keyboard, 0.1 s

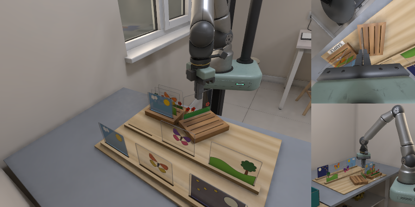R 133 354 578, 0 100 0, 38 0 -92, 2. Base. Camera 493, -5 54 84, 100 9 0

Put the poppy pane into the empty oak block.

> a1 f2 s1 x2
